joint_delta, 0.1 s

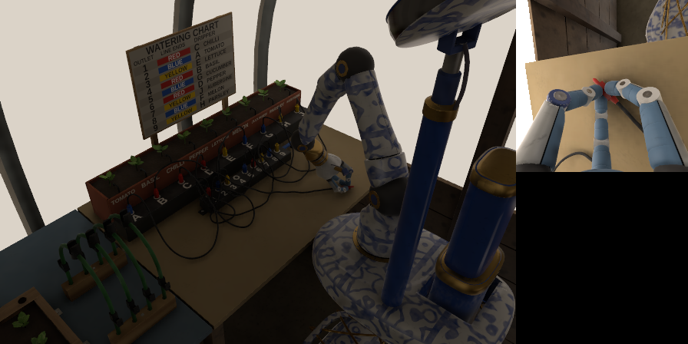R joints 24 34 14 128 -54 55 -17, 313 -197 22, -38 -49 -78, 49 62 -62, 6, tips 0 -8 144, 13 5 145, -9 4 146. Torso joints 489. Base. Camera -322 887 1037, 55 -57 -62, -73 -68 -1

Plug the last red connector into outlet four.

R503460512502530508489494t500501500i495499498m505498497 B500500500
